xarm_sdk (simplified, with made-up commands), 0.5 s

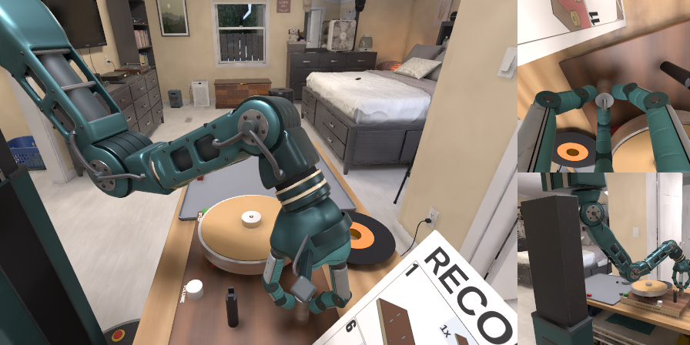R 524 -245 92, 0 0 -100, -67 74 0, 22, tips 0 -19 152, 18 10 153, -16 9 152. Base. Camera 445 -495 423, 6 88 -47, 100 -7 -1
arm.set_servo_cartesian([523.5, -245.5, 92.5, -179.8, -0.1, -137.6])
arm.set_gripper_position(129)
arm.move_thumb(0.0, -19.2, 151.9)
arm.move_index(17.6, 10.2, 153.3)
arm.move_middle(-16.5, 9.5, 152.3)
base.move(0.0, 0.0, 0.0)

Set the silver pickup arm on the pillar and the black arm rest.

arm.set_servo_cartesian([513.3, -218.6, 147.2, -179.6, 0.1, -135.0])
arm.set_gripper_position(176)
arm.move_thumb(0.0, -23.7, 151.9)
arm.move_index(21.2, 12.5, 152.6)
arm.move_middle(-20.7, 11.8, 152.1)
base.move(0.1, 0.0, 0.0)
